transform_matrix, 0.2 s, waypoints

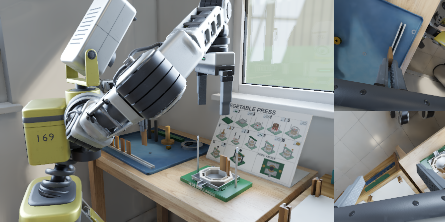R 330 -301 404, 0 0 -100, 0 100 0, 110. L 295 339 170, 2 -1 -100, -86 -51 -1, 7. Base. Camera 42 -881 535, 28 93 -22, 96 -29 -2
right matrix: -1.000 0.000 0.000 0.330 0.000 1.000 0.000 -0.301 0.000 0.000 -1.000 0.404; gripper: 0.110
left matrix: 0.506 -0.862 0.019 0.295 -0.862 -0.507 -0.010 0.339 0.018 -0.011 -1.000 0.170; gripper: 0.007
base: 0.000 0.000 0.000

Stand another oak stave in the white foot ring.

left matrix: 0.575 -0.818 0.037 0.324 -0.818 -0.575 -0.016 0.306 0.034 -0.021 -0.999 0.200; gripper: 0.000
